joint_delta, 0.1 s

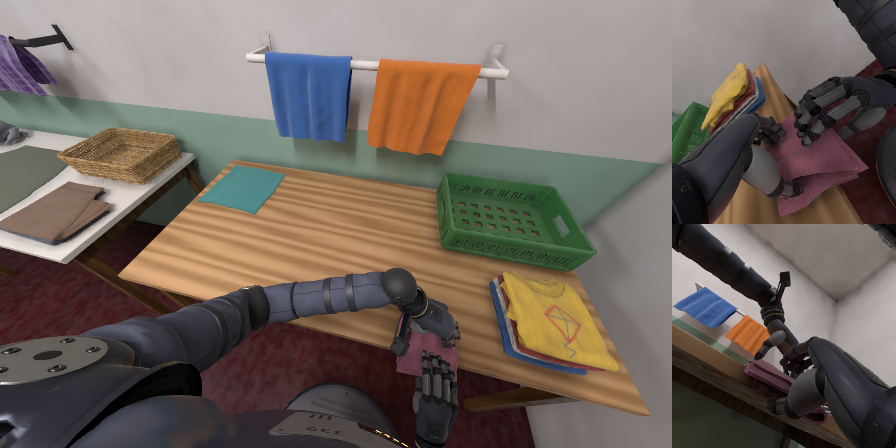R joints -8 37 -77 87 -121 -98 132, 285 -157 6, 99 7 -14, 14 0 99, 52, tips 15 13 125, 21 79 126, 4 79 125, -12 79 122, -28 81 109. L joints 35 6 -69 99 46 -67 -19, 341 -161 24, 3 -3 -100, 4 100 -3, 73, tips 15 -3 124, 21 -91 125, 4 -91 126, -12 -91 121, -28 -93 108. Torso joints 699. Base. Head 14 48. Camera 126 19 629, 65 16 -74, 24 -97 0

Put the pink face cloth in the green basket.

R497502499503498498498493t500504500i500497500m500497500r500497500l500498500 L500500499496499498500499t500500500i500501500m499500500r500500501l500500500 B500500500 E499500
